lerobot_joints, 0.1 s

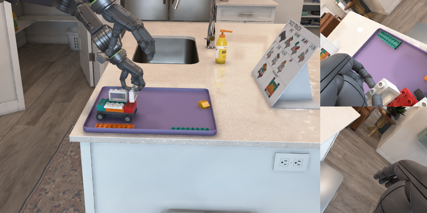R joints 120 29 -118 101 -103 61 -103, 576 -82 339, 0 0 -100, 100 0 0, 81, tips 13 -10 103, 18 89 104, 3 90 105, -11 90 102, -24 88 86. L joints 62 65 -89 113 32 -53 68, 502 271 103, 0 1 -100, -100 0 0, 6, tips 15 -26 90, 15 -50 92, 5 -38 53, -9 -35 47, -18 -35 42. Torso joints 909. Base. Camera 779 -954 588, -14 91 -40, 99 15 1
{"right_j1.pos": 120.1, "right_j2.pos": 28.6, "right_j3.pos": -117.7, "right_j4.pos": 100.9, "right_j5.pos": -103.3, "right_j6.pos": 61.2, "right_j7.pos": -102.7, "right_grip.pos": 100, "right_thumb_x.pos": 12.6, "right_thumb_y.pos": -10.4, "right_thumb_z.pos": 103.3, "right_index_x.pos": 17.7, "right_index_y.pos": 89.0, "right_index_z.pos": 104.3, "right_middle_x.pos": 3.3, "right_middle_y.pos": 89.6, "right_middle_z.pos": 105.3, "right_ring_x.pos": -10.5, "right_ring_y.pos": 89.9, "right_ring_z.pos": 102.2, "right_little_x.pos": -23.7, "right_little_y.pos": 87.8, "right_little_z.pos": 85.8, "left_j1.pos": 61.7, "left_j2.pos": 65.0, "left_j3.pos": -89.2, "left_j4.pos": 112.5, "left_j5.pos": 32.4, "left_j6.pos": -53.0, "left_j7.pos": 68.3, "left_grip.pos": 7, "left_thumb_x.pos": 14.6, "left_thumb_y.pos": -25.8, "left_thumb_z.pos": 90.0, "left_index_x.pos": 15.1, "left_index_y.pos": -49.9, "left_index_z.pos": 91.5, "left_middle_x.pos": 5.4, "left_middle_y.pos": -38.2, "left_middle_z.pos": 52.8, "left_ring_x.pos": -8.7, "left_ring_y.pos": -35.4, "left_ring_z.pos": 46.9, "left_little_x.pos": -18.2, "left_little_y.pos": -35.3, "left_little_z.pos": 42.5, "t1.pos": 908.5, "forward.pos": 0.0, "left.pos": 0.0, "turn_left.pos": 0.0}

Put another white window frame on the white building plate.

{"right_j1.pos": 120.1, "right_j2.pos": 28.6, "right_j3.pos": -117.7, "right_j4.pos": 101.0, "right_j5.pos": -103.4, "right_j6.pos": 61.2, "right_j7.pos": -102.7, "right_grip.pos": 100, "right_thumb_x.pos": 12.5, "right_thumb_y.pos": -10.3, "right_thumb_z.pos": 103.3, "right_index_x.pos": 17.8, "right_index_y.pos": 89.0, "right_index_z.pos": 104.3, "right_middle_x.pos": 3.3, "right_middle_y.pos": 89.6, "right_middle_z.pos": 105.3, "right_ring_x.pos": -10.6, "right_ring_y.pos": 89.9, "right_ring_z.pos": 102.2, "right_little_x.pos": -23.7, "right_little_y.pos": 87.8, "right_little_z.pos": 85.8, "left_j1.pos": 60.7, "left_j2.pos": 63.8, "left_j3.pos": -89.2, "left_j4.pos": 112.4, "left_j5.pos": 31.1, "left_j6.pos": -53.0, "left_j7.pos": 69.6, "left_grip.pos": 0, "left_thumb_x.pos": 14.8, "left_thumb_y.pos": -32.7, "left_thumb_z.pos": 87.0, "left_index_x.pos": 16.2, "left_index_y.pos": -44.1, "left_index_z.pos": 89.0, "left_middle_x.pos": 5.4, "left_middle_y.pos": -38.2, "left_middle_z.pos": 52.8, "left_ring_x.pos": -8.9, "left_ring_y.pos": -35.6, "left_ring_z.pos": 46.7, "left_little_x.pos": -17.9, "left_little_y.pos": -35.3, "left_little_z.pos": 42.4, "t1.pos": 908.5, "forward.pos": 0.0, "left.pos": 0.1, "turn_left.pos": 0.0}
